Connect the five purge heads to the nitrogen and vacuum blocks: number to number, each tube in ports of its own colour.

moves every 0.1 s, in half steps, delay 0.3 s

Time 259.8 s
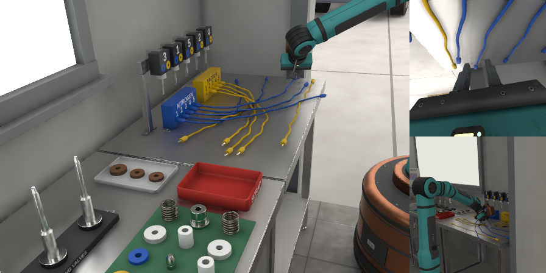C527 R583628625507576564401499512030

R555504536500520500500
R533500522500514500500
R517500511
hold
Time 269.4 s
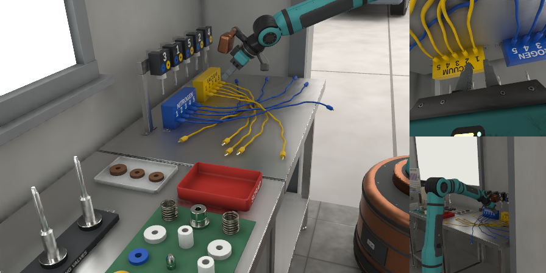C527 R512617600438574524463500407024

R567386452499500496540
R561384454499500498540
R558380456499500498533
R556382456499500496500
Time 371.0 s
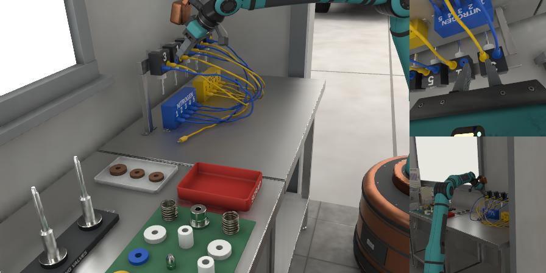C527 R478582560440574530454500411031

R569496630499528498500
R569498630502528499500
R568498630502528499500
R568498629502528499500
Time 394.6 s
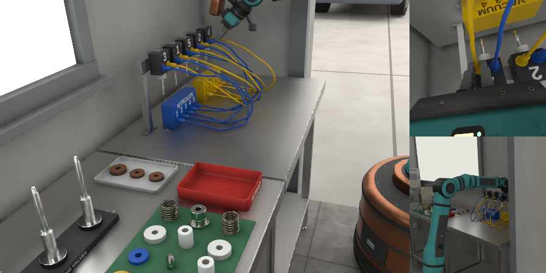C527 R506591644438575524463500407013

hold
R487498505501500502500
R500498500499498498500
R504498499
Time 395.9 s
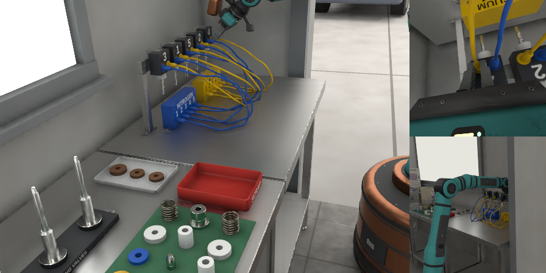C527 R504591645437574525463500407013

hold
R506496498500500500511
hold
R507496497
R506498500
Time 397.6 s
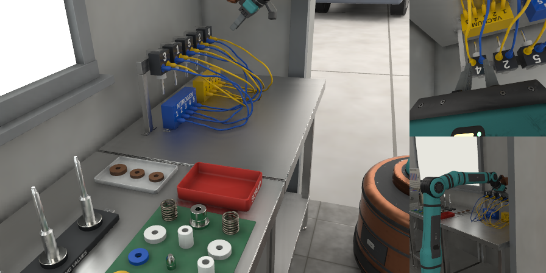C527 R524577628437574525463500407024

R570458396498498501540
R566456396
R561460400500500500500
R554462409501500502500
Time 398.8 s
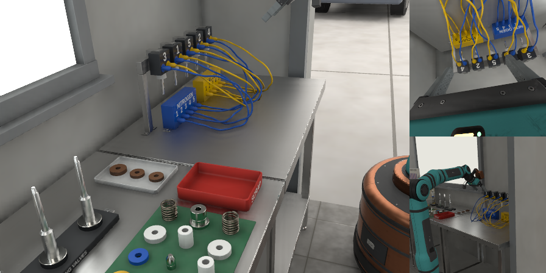C527 R550562588436572526463500407110

hold
hold
hold
hold
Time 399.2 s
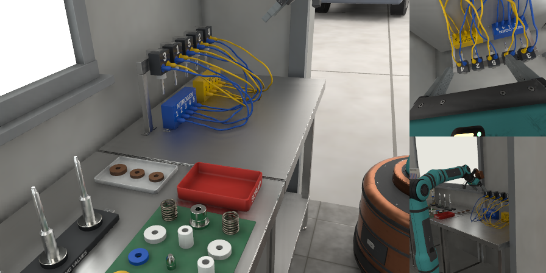C527 R550562588436572526463500407110

hold
hold
hold
hold
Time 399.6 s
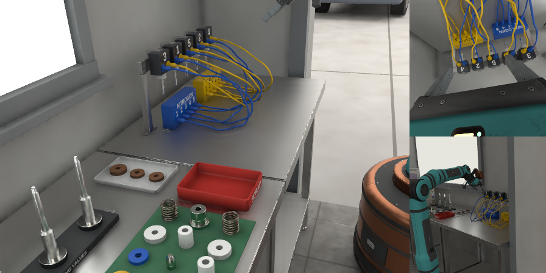C527 R550562588436572526463500407110

done
